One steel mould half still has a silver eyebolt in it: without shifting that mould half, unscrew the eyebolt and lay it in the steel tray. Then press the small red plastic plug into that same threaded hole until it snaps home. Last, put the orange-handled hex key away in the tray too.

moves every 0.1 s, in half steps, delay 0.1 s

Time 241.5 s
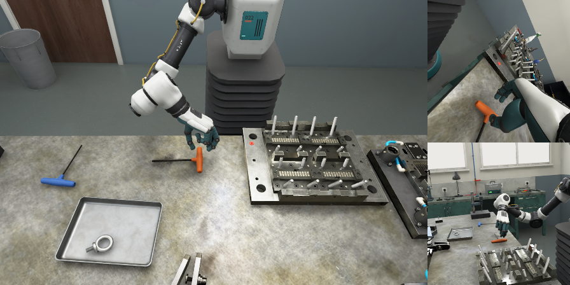C549 R496658379502595470600499503029t516527624i523570625m506570624r490540565l479539559e455653451

hold
Rm501509503r500500502
hold
hold
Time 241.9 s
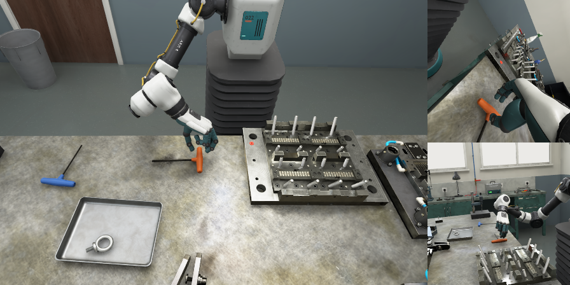C549 R495659379501595469600500503034t515523624i523572625m506572625r490540566l479539560e454654452

R502496506500496500500
R503496507500492500500
R505496511500486500500
R506496510500484500500
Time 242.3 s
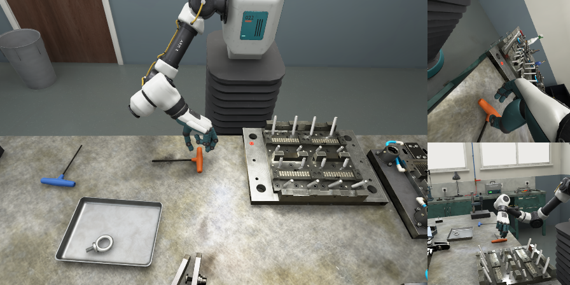C549 R495659380502595469600500507036t515521624i523573625m507572625r490540566l479539560e454654452

R506498510500484500500
R504498509500488500500
hold
hold
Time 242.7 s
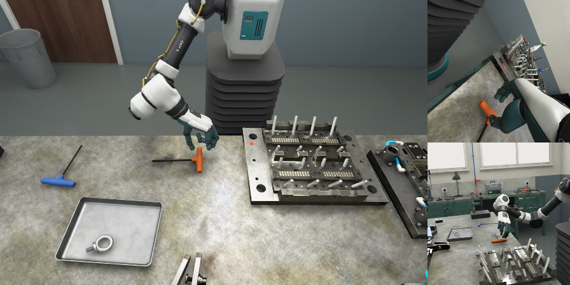C549 R496659382505595469599500516036t515521624i523573625m507572625r490540566l479539560e455654451

hold
R504502498500506500500
R504508498500512500500
R505514496500516500500
R505516496500518500500
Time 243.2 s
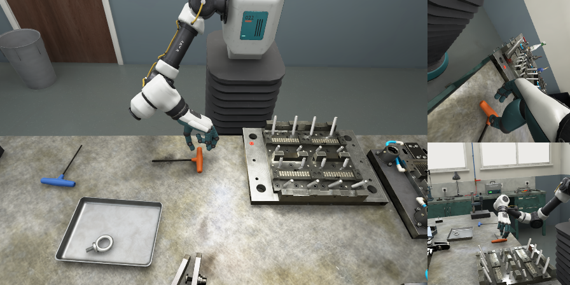C549 R496660381504595469599500513036t515521624i523573625m507572625r490540566l479539560e455654452

R504520498500514500500
R503524501
R503524501
R503524501
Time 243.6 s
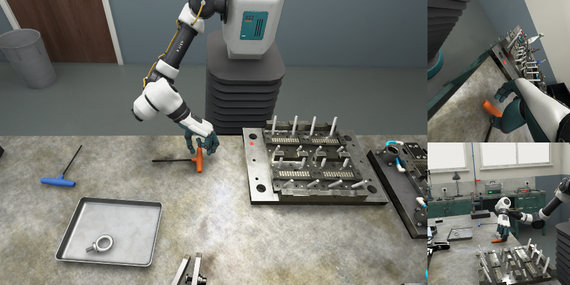C549 R496664381502595469600500504036t515521624i523573625m507572625r490540566l479539560e455656454

hold
R501504502
hold
Ri501501501
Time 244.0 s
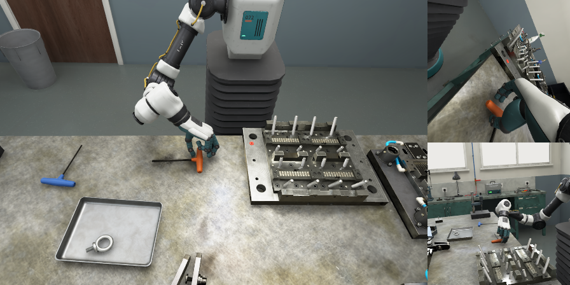C549 R496667381502595469600499504036t515521624i523572625m507572625r490540566l479539560e455657456

hold
Rt500505500i501497500m500495500
Ri500495500
Rm500495500
Rt500504500i500495500m500495500
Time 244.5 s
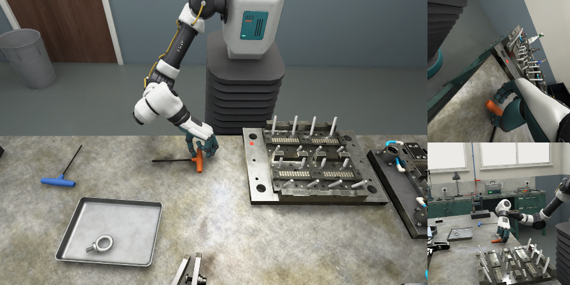C549 R497667380503595469600499504030t515525624i523571625m507568625r490540566l479539560e455657456

Ri500494500m500495500
Rt500504500m500495500
Rt500504500i500494500m500495500
Ri500493499m500495500
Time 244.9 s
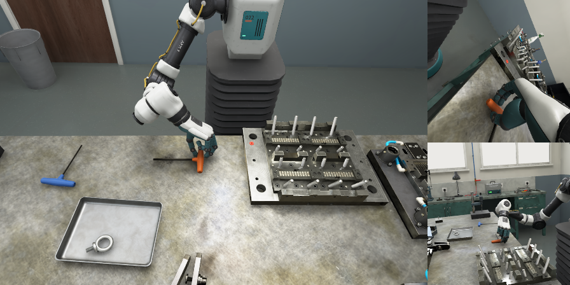C549 R497667381503595469600498504022t516529624i523568626m507563625r490540566l479539560e455657456

Rt499504500i500493499m500495500
Rt499499500i501493500m500499500
hold
Ri500494500
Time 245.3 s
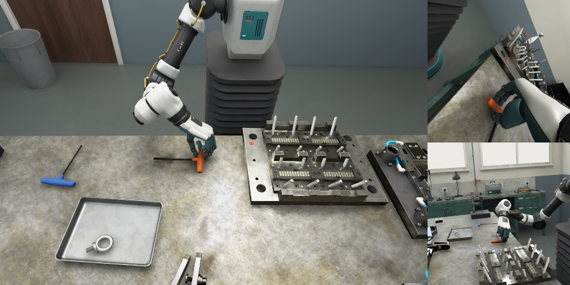C549 R497667380503595469600499504017t515530625i523563626m507560626r490540566l479539560e455657456

Ri500492499
Ri500492499
Rt500505499i500496499m499497499
Rt501514496i499494497m499494497r500500498l500500498
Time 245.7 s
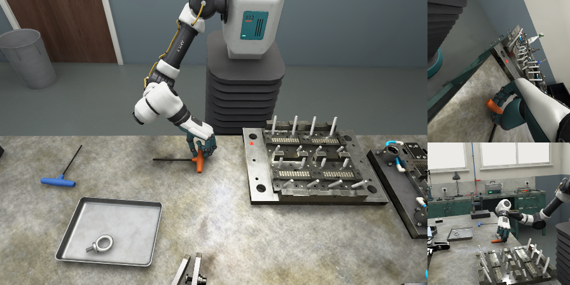C549 R497667380503595469600499504017t515528625i524558626m507560626r490540566l479539560e455657456

Rt502522493i498491496m499491496r500500497
Rt503523493i498489496m500491496l501500497
Rt503521493m500491496r500500497l501501497
Ri498488496r500500497
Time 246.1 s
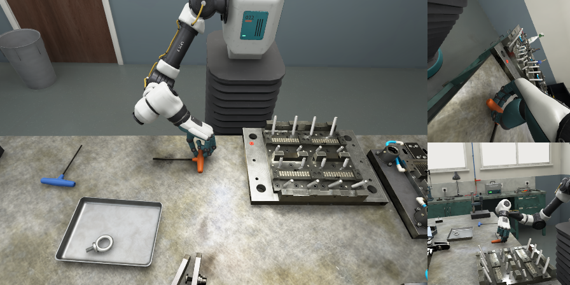C549 R497667381503595469600499504012t515531624i524559626m506558625r490540564l479539557e455657456

Rl501500498
Rr500500497l500500498
hold
Rr500501497l500500498
R500496500
R500488500r500501498l500501498
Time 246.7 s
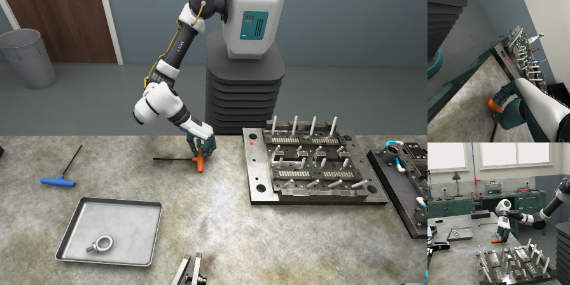C549 R497667380502595469600499504012t515532624i524559626m507558625r490540559l479540554e455657456

R500480500
R502474504t502513496i498491497m499494497r500501498l500501498
R502472504m499495498
R502474504r500501499l500501499
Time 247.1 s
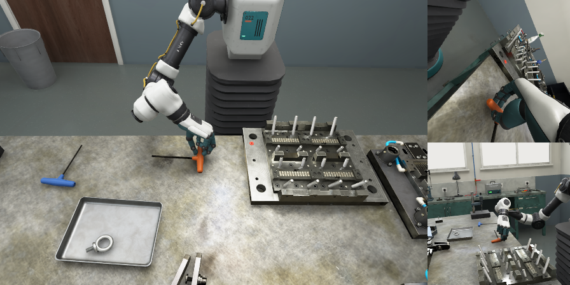C549 R496664380502595469600499504012t515532624i524559626m506557624r490541557l478541552e455656454

R503482501r499502499
R503490501t502515496
Rt503517495i498489496m500494497
Rt503519494i498488496m500493497
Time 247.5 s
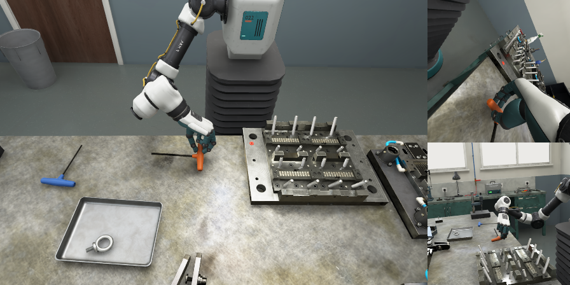C549 R496662380502595469600499504012t514532624i524559626m506557624r490543556l478542551e455655453

Rt503520493i498488495m500492496
R501494502
Re496504495
Re494510492
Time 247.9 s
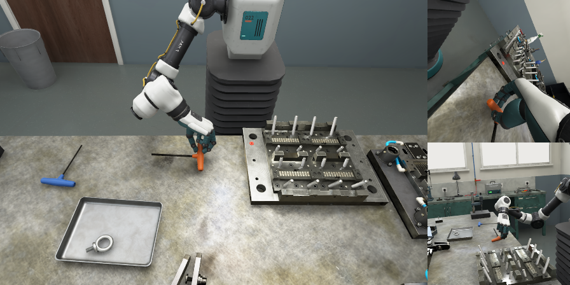C549 R496661380502595469600499504011t514532624i524559626m507557625r489543556l478542551e455655453

R503496503e492518486
Re490520480
Re488524477
Re487528473
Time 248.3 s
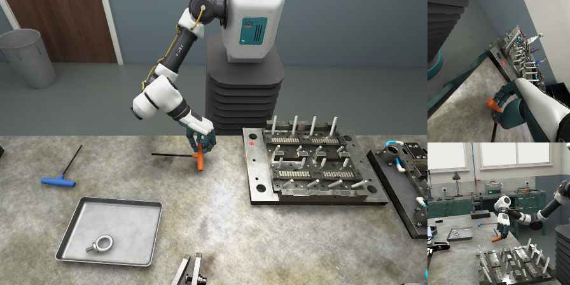C549 R496661380502595469600500504011t514532624i524559625m507557625r489543556l478542551e454658451

Re488530470
Re490528470
Re490526470
Re491524473
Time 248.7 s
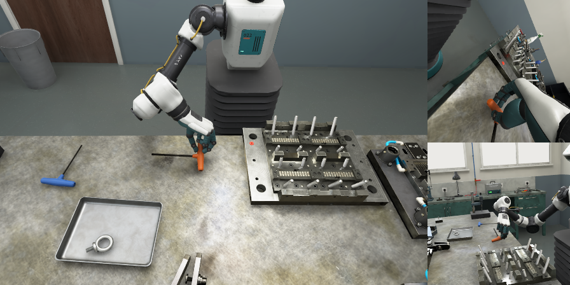C549 R496661380502595469600500504011t514532624i524559625m507557625r489543556l478542551e452664446

R501496502e493522477
R501498502e495516483
Re496510491
hold
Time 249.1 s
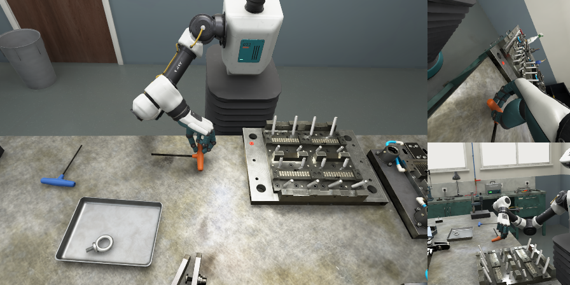C549 R496661380502595469600500504011t514532624i524559625m507557625r489543556l478542551e451668441

Rt504520493
hold
hold
hold
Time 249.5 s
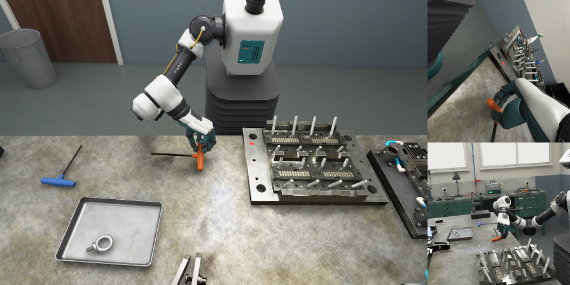C549 R496661380502595469600500504011t515532624i524559625m507557625r489543556l478542551e450668440

R503496501
R503482501
R503464501
R498450496498502501500
R494444485498504501500
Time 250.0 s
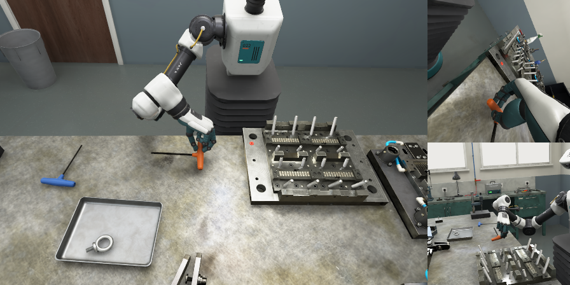C549 R496659380502595469600500504011t515532624i524559625m507557625r489543556l478542551e451667439

R475450456498512501500
R458458426497518499500
R443476405495524498500
R436486399495524498500
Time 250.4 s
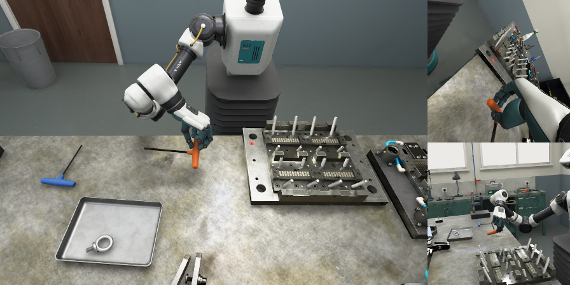C549 R492650373500595468600499498011t515532624i524559625m507557625r489543556l478542551e451661432

R432496398493526499500
R432500398492526497500
R433502396491526495500
R434502393491526495500
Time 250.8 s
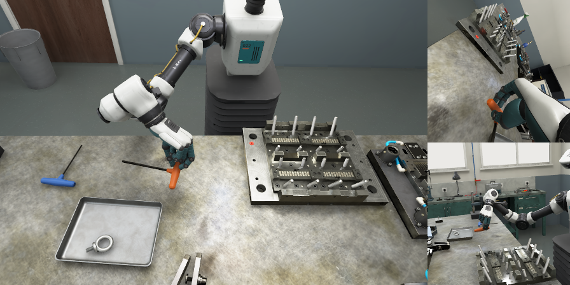C549 R479649353497594466598497482011t515532624i524559625m507557625r489543556l478542551e451654427

R434500393491526495500
R434500393491526495500
R434502398491526495500
R437508405492526497500t505520493
